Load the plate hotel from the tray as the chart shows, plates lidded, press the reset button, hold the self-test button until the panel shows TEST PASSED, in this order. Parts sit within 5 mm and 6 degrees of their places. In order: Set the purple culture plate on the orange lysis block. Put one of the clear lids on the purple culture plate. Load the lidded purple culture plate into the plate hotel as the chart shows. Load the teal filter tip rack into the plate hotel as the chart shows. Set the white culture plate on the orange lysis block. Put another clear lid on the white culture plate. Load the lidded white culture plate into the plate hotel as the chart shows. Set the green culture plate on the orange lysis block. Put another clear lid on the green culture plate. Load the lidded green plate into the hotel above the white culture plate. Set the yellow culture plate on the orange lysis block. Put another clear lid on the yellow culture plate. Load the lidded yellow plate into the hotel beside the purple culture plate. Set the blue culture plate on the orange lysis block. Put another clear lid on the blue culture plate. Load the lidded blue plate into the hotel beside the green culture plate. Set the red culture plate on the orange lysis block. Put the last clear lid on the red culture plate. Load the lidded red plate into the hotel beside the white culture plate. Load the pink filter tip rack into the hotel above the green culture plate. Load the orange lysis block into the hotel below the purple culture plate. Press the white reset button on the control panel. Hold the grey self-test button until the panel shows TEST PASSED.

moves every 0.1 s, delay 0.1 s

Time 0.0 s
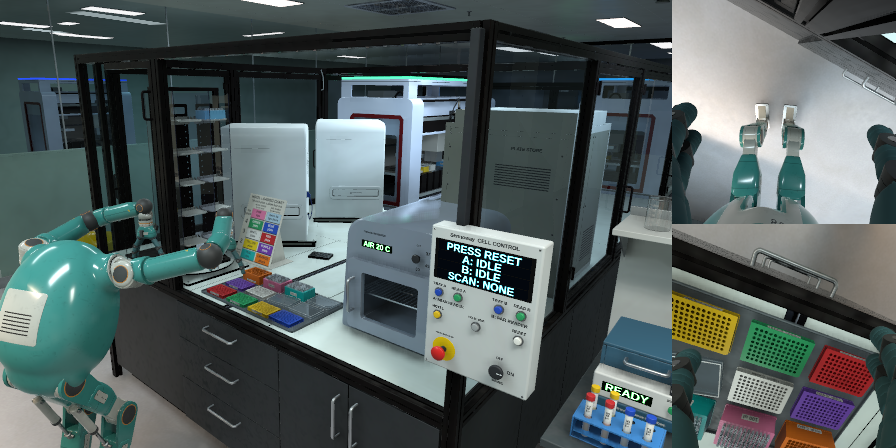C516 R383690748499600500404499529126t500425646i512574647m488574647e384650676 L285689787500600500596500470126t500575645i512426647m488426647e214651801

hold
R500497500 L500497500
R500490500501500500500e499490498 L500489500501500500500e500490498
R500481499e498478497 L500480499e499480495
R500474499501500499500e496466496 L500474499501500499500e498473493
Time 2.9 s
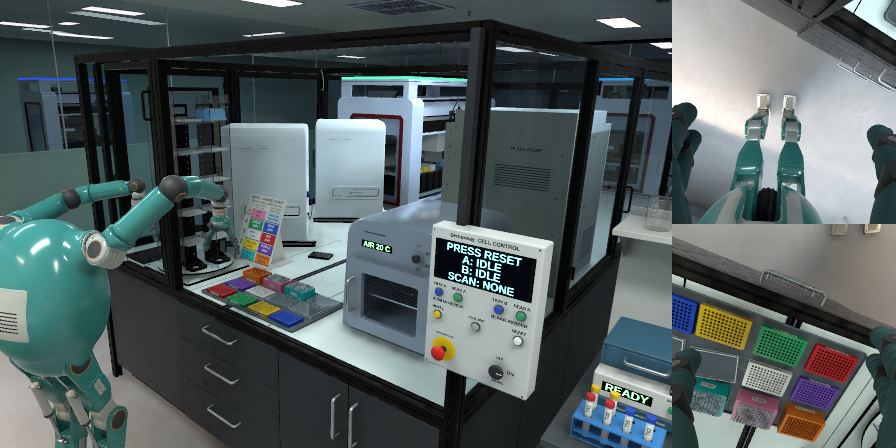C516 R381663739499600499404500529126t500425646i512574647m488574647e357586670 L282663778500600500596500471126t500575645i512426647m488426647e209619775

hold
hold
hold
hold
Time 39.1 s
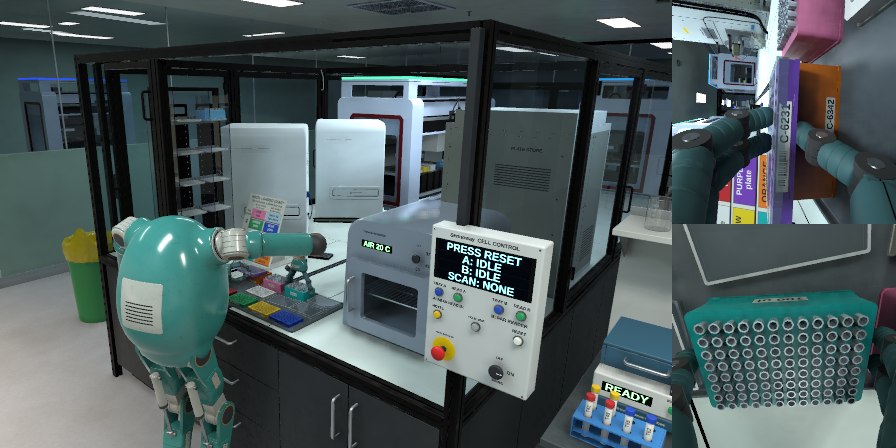C516 R457726784500600500424500564126t500425645i512574646m488574646e479650714 L391720820587516546489599487011t500514645i512485646m488485646e272704763

L497468503502487499500
L497468506501483500500e519517480
L497468508500482500500
L497468508500481499500
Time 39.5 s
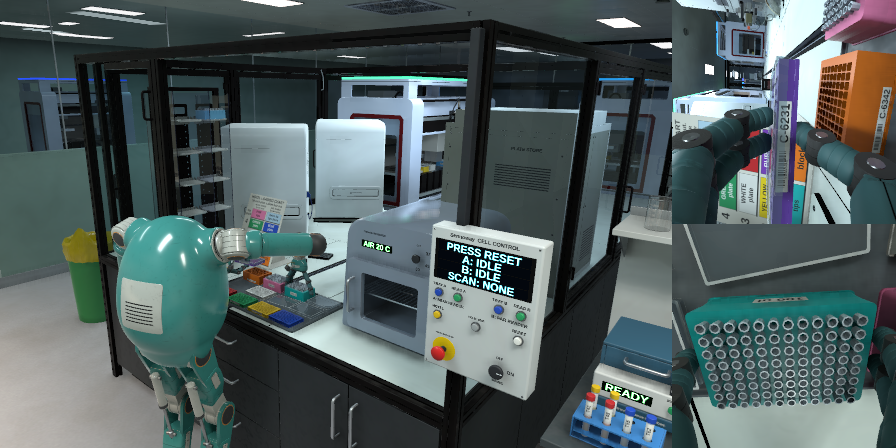C516 R457726784500600500424500564126t500425645i512574646m488574646e479650714 L389704823574514566493599487011t500514645i512485646m488484646e279711754

L497469508500481500500
L497468508500481500500
L498468508501481500500
L498468508501481500500
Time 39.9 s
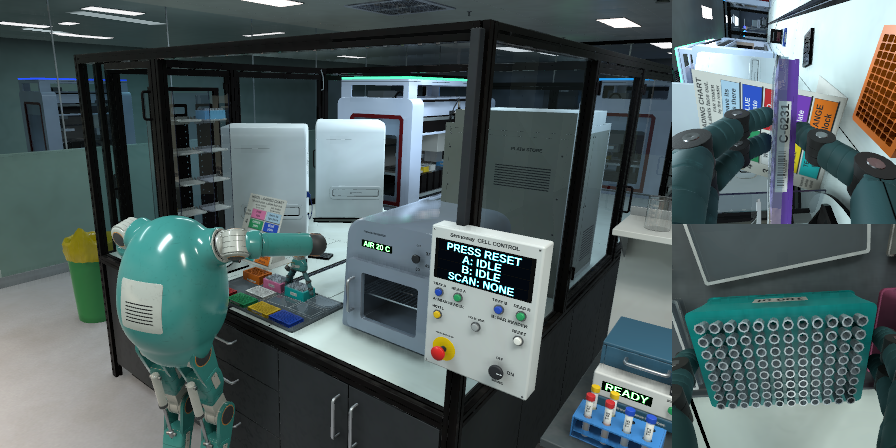C516 R457726784500600500424500564126t500425645i512574646m488574646e479650715 L387692827555513582497599486011t500514645i512485646m488485646e292715749

L498468508500481500500
L498469509500481500500e545492501
L499469509501481500500e543488505
L499469510501481500500e542484507
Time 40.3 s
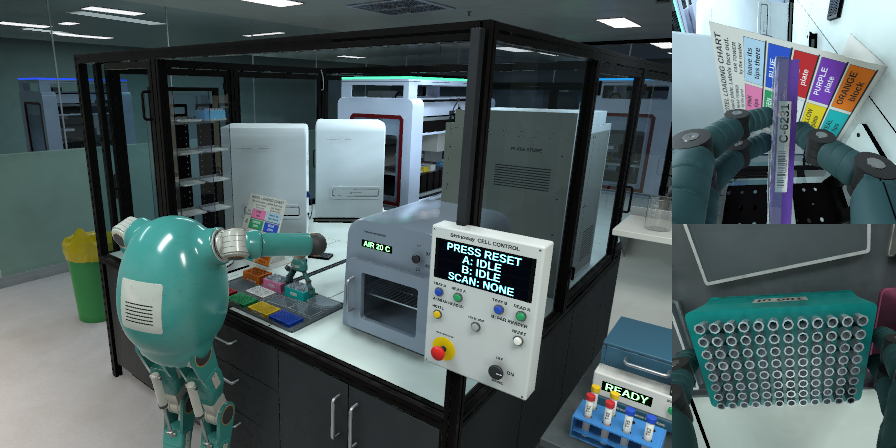C516 R457726784500600500424500564126t500425645i512574646m488574646e479650715 L385678831530513595501599486011t500514645i512485646m488485646e312714747

L499470512500481500500e541481510
L500471513500482500500
L500472513500482500500
L500472513500481500500e532470519
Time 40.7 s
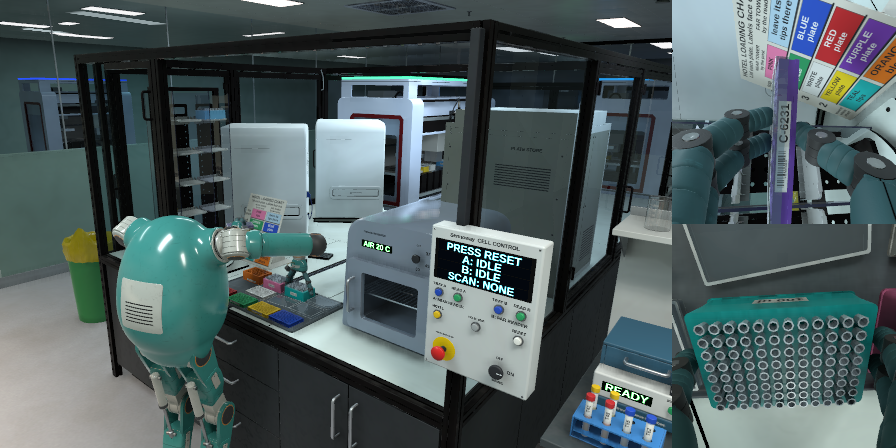C516 R457726784500600500424500564126t500425645i512574646m488574646e479650715 L384663837498513599505599487011t500514645i512485646m488485646e333703753

L499473514500481500500e524466528
L499472516500482500500e523463527
L499473517500482500500e525461522
L500474515500483500500
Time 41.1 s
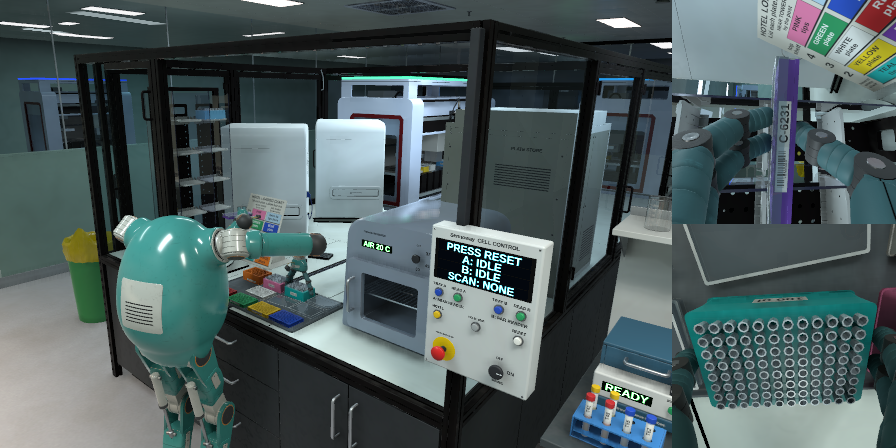C516 R457726784500600500424500564126t500425645i512574646m488574646e479650714 L383653843474513596508599488011t500514645i512485646m488485646e342691762

L500476513500484500500
L500482510500488500500
L500489507500492500500
L499495503
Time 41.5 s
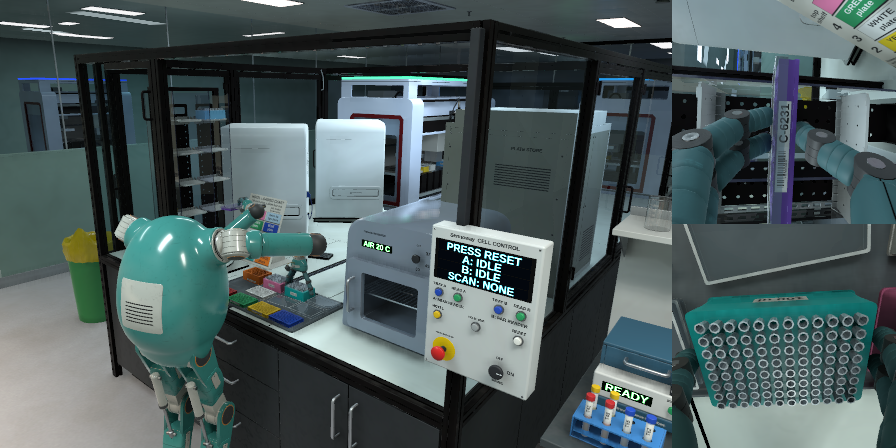C516 R457726784500600500424500564126t500425645i512574646m488574646e479650714 L382644848453513587510599491011t500514645i512485646m488485646e351675768

hold
L500500500
hold
L499499501
L494500505
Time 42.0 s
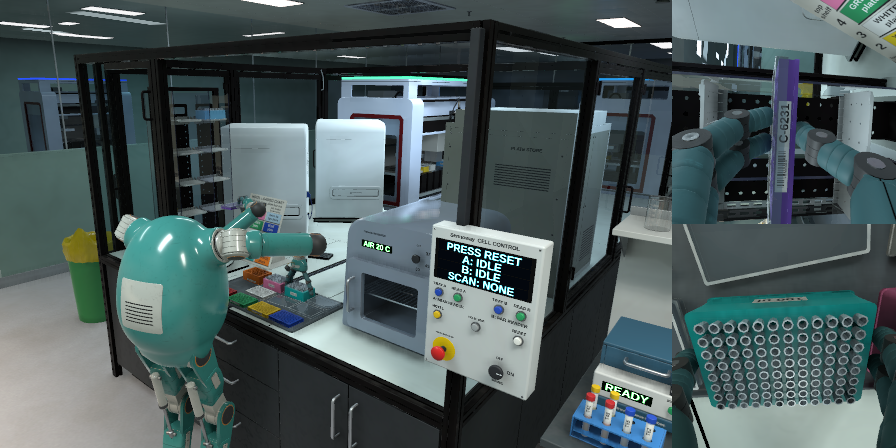C516 R457726784500600500424500564126t500425645i512574646m488574646e479650715 L382643849452513587511599491011t500514645i512485646m488485646e352672769

L488500510
L480500516
L475499520
L478500518
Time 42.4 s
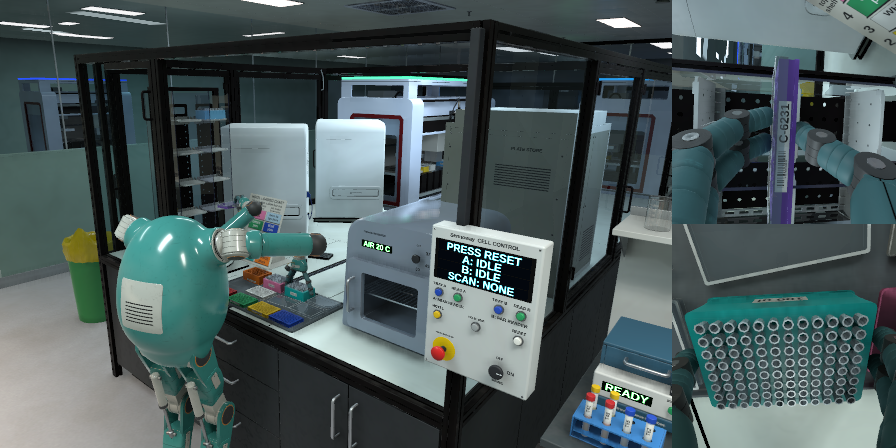C516 R457726784500600500424500564126t500425645i512574646m488574646e479650714 L376643854452513587511599491011t500514645i512485646m488485646e349674771

L485500512
L493500506
hold
L500500500
